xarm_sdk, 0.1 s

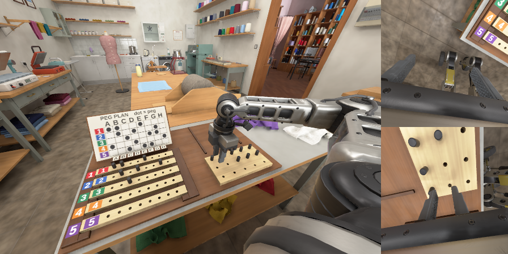R 331 -345 78, 0 0 -100, -97 26 0, 28. L 333 228 183, 0 0 -100, 0 -100 0, 110. Base. Head -36 33. Camera 112 -52 439, 68 -49 -55, -59 -81 0
right.set_servo_cartesian([331.0, -344.7, 78.3, -179.9, 0.3, -105.1])
right.set_gripper_position(218)
left.set_servo_cartesian([333.0, 228.3, 182.9, 179.9, 0.0, 0.0])
left.set_gripper_position(850)
base.move(0.0, 0.0, 0.0)
head.move(-36.0, 33.1)

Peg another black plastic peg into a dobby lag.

right.set_servo_cartesian([311.5, -393.6, 77.3, -179.9, 0.2, -105.2])
left.set_servo_cartesian([333.0, 228.3, 182.9, 180.0, 0.0, 0.0])
